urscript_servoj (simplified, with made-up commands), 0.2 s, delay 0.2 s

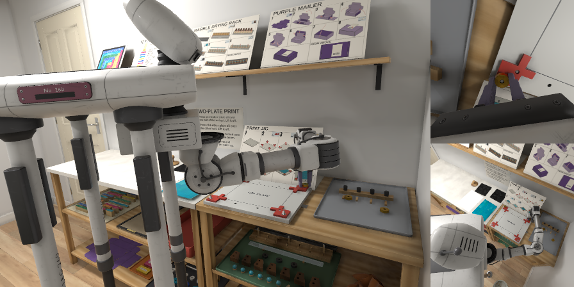R joints 4 94 -95 85 -86 85 -5, 689 364 840, 0 0 -100, -100 5 0, 27. Torso joints 589. Base. Camera 238 -739 1326, 5 97 -23, 99 -7 -7
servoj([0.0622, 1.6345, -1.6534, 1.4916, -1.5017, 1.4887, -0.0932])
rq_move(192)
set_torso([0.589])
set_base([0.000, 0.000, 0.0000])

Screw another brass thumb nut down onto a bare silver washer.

servoj([0.0630, 1.6418, -1.6665, 1.4948, -1.4896, 1.4832, 0.7859])
rq_move(213)
set_torso([0.592])
